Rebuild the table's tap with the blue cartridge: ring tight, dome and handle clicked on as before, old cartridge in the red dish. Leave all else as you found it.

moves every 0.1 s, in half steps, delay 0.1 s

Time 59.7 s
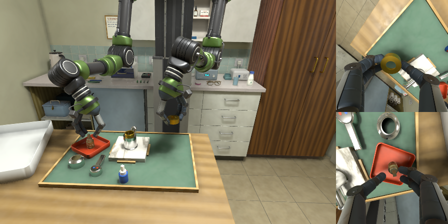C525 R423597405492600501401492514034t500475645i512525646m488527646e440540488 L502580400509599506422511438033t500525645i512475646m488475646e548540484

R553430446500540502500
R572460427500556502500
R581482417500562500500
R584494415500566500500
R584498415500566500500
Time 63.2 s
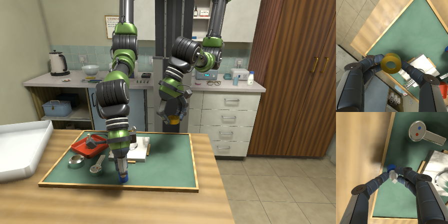C525 R463604362497600509468490594014t500485646i512514647m488517647e453527457 L502580400509599506422511438033t500525645i512475646m488475646e548540484

R500412530500452500500t500514494i500493496m500489496
R500420557500436500500t500513494i500491496m500489496
R501440577500426500500t500513494i500490496m500487495
R500462593502420500500t500514494i500489496m500486495
R500470597502418500500m500485495
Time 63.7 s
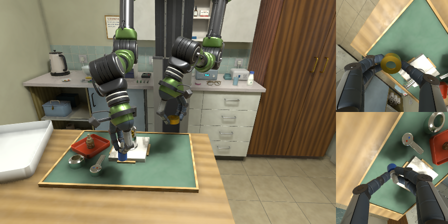C525 R463589371493600507433491574009t500489645i512514646m488516646e451532466 L502580400508599506422511438033t500525645i512475646m488475646e548540484

R499474599502418500500
R499476601502418500500
R499478601502418500500
R500480597502422500500
R500488581502434500500
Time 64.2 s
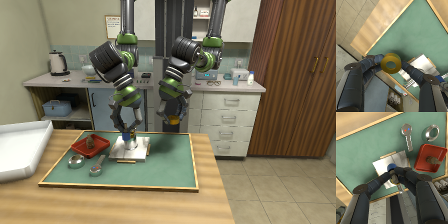C525 R462584392490600501403490523009t500489645i512513646m488516647e450538480 L502580400508599506422511438033t500525645i512475646m488475646e548540484

R501496563502450500500
R501502536502472500500
R501502518
R501500506502496500500
hold
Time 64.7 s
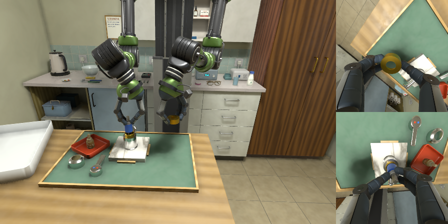C525 R462583402490600499401490495009t500488645i512513646m488516647e449540487 L502580400509599506422511438033t500525645i512475646m488475646e548540484

hold
R500498502502492502500 Lt500470488i500526489m500527489
R502500502504484501500
R504500501507472503500
R505502503508466503500
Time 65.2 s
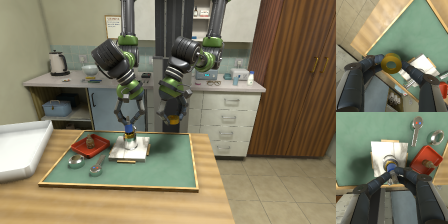C525 R462583402490599501401490489009t500488645i512513646m488516647e449540485 L502580400509599506422511438033t500526645i512476645m488475646e548540484

R505504503507466503500
R503506504505474503500
R503512504502480502500
R501516504502484502500
R501520504500486500500
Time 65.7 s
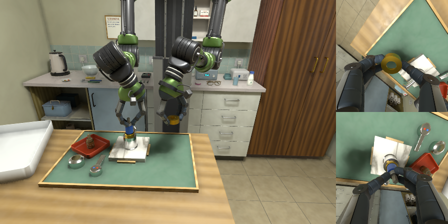C525 R463585402488599502406489468009t500488645i512513646m488516647e450539481 L502580400509599506422511438033t500526645i512476645m488475646e548540484

R500520502500488500500
R500518502500490500500
R500514502
R500508502
hold
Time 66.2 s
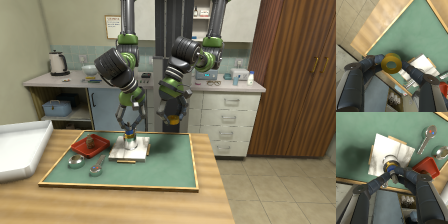C525 R463589402487599502409489461009t500488645i512513646m488516647e450539481 L502580400509599506422511438033t500526645i512476645m488475646e548540484

hold
Rt500510496i500492497m500489496
Rt500504499i500497499m500496499
Rt500499500i500501500m500501500
Rt500498500i500502500m500502500
R500498502500514500500t500497499i500504500m500503500
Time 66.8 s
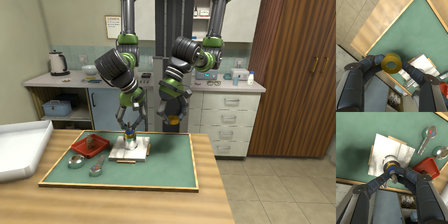C525 R463589402487599502409489461011t500487645i512514646m488516647e450538480 L502580400509599506422511438033t500526645i512476645m488475646e548540484

R500498502500532500500t500496500i500505500m500504500
R500498500500556500500t500492500i500507501m500506500 Lt500468487i500525490m500525490
R500498498498572500500m500503500
R500498498498570500500t500496500i500502500m500501500
R500498500498558500500m500499500
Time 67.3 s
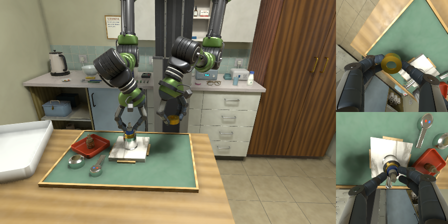C525 R463589402488599505402489487025t500480645i512521646m488522647e450539483 L502580400509599506422511438033t500526645i512476645m488475646e548540484

R502498500500536500500
hold
hold
Ri500500501
hold
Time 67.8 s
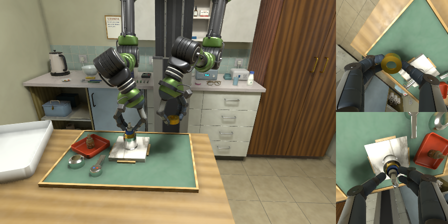C525 R463589401490599508402489514025t500478645i512521646m488521647e450540485 L502580400509599506422511438033t500526645i512476645m488475646e548540484

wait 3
R498500502
hold
hold
R501498504
hold
hold
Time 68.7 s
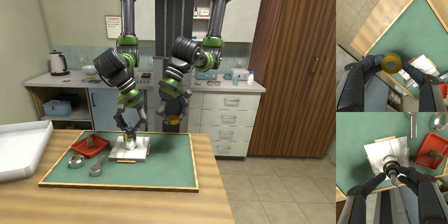C525 R463589401490599508402489513025t500478645i512521647m488521647e450540485 L502580400509599506422511438033t500526645i512476645m488475646e548540484

Rt500504501i500494500m500495500
hold
Rt500505500i500494500m500495500
Rt500506500i500494500m500495500
Rt500506500i500494500m500495500
